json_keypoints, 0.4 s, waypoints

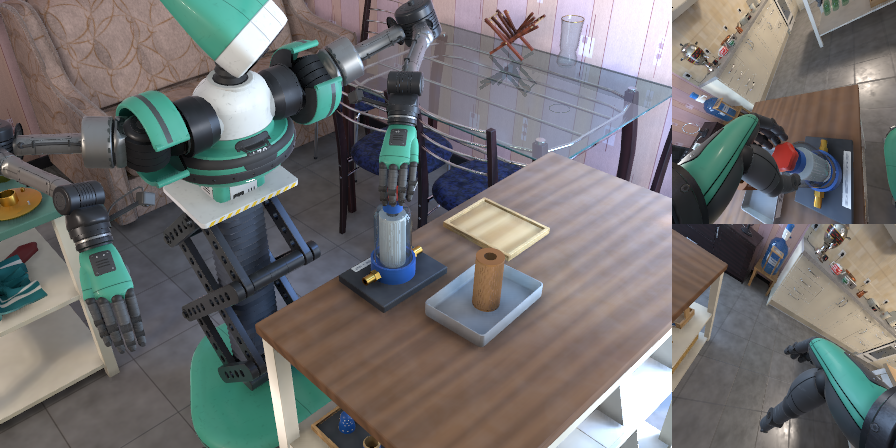R 370 -449 211, 0 1 -100, 97 -25 0, 96, tips 15 -12 123, 21 106 124, 4 106 125, -13 107 122, -28 104 102. L 415 127 231, -1 0 -100, -60 80 1, 55, tips 15 -12 124, 21 -81 125, 4 -82 125, -13 -82 122, -28 -84 110. Base. Camera 1259 -701 968, -64 52 -57, 65 76 -5
{"right": {"points": [369.5, -449.8, 330.5, 313.5, -434.7, 210.5, 425.9, -463.3, 210.5], "thumb": [15.0, -12.1, 123.1], "index": [21.1, 105.7, 124.2], "middle": [4.0, 106.3, 125.3], "ring": [-12.5, 106.7, 121.6], "little": [-28.1, 104.4, 102.2]}, "left": {"points": [416.8, 126.9, 350.5, 393.0, 156.4, 230.7, 437.8, 96.8, 230.3], "thumb": [14.9, -11.9, 124.2], "index": [21.3, -81.2, 125.2], "middle": [4.0, -81.8, 125.0], "ring": [-12.6, -81.8, 121.7], "little": [-28.1, -83.6, 109.6]}, "base": [0.0, 0.0, 0.000]}

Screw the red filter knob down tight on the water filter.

{"right": {"thumb": [14.9, -12.0, 123.1]}, "left": {"points": [418.4, 123.9, 350.7, 381.5, 130.8, 230.8, 454.7, 116.9, 230.6], "thumb": [15.1, -11.9, 124.2], "index": [21.2, -81.1, 125.1], "middle": [4.0, -82.6, 125.0], "ring": [-12.6, -82.0, 121.7], "little": [-28.0, -83.3, 109.6]}, "base": [-0.1, 0.0, 0.000]}
